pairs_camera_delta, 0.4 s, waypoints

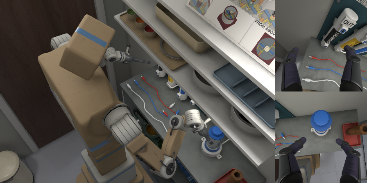R 340 213 1482, 42 40 82, 40 73 -56, 85, tips 0 -51 146, 0 51 146. L 16 -198 1859, 72 5 69, 66 28 -70, 126, tips 0 75 146, 0 -74 147. Base. Camera 1556, -4 -60 -80

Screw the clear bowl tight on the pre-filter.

R: position x=-45 y=+14 z=-15 rotation rx=+1.8 ry=+2.3 rz=-2.1 thumb thumb_x=+0 thumb_y=+0 thumb_z=+0 index index_x=+0 index_y=+1 index_z=+0 | L: position x=+1 y=+0 z=+0 rotation rx=+0.0 ry=-0.1 rz=+0.0 | base forward=+0 left=+0 turn_left=+0.0
